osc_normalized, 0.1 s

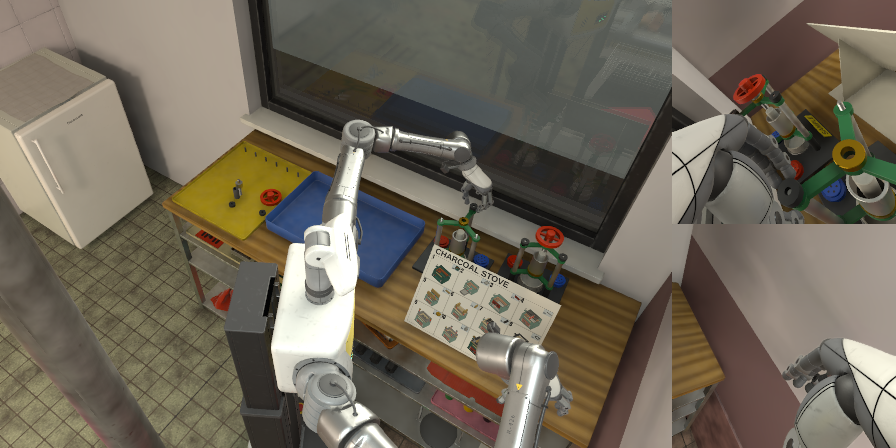R 532 -176 1255, 0 0 -100, 100 0 0, 104, tips 9 -10 133, 25 112 135, 6 113 135, -11 113 131. L 517 632 1040, -1 1 -100, -85 53 1, 32, tips 15 -27 134, 26 -75 136, 6 -75 135, -11 -43 71. Base. Camera 160 -739 2407, -6 67 -74, 100 8 -1

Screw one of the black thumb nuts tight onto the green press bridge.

[0.002, 0.000, -0.001, 0.000, 0.000, 0.000, -1.00, 0.000, 0.000, 0.000, 0.000, 0.000, 0.000, 0.000, 0.000, 0.000, 0.000, 0.000, 0.000, 0.003, -0.001, -0.001, 0.002, -0.003, 0.221, 0.39, 0.000, 0.000, 0.000, 0.000, 0.000, 0.000, 0.000, 0.000, 0.000, 0.000, 0.000, 0.000, 0.000, 0.000, 0.000]
